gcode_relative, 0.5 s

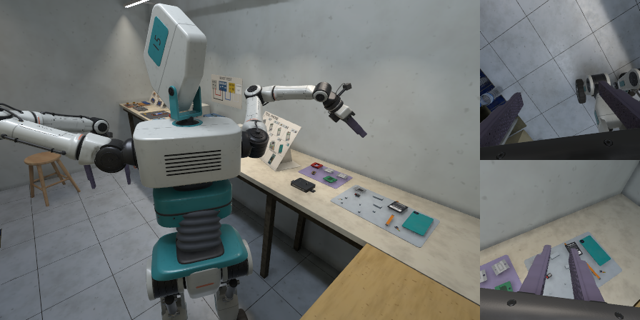R 49 -728 1146, -20 -74 -64, -96 27 0, 31. L 288 327 915, 0 0 -100, 0 -100 0, 128. Base. Camera -708 62 1446, 86 -28 -42, -30 -95 2

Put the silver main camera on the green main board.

T1 G91 G1 X-90.8 Y-24.1 Z-58.8 A0.0 B0.1 C1.1 S31.0
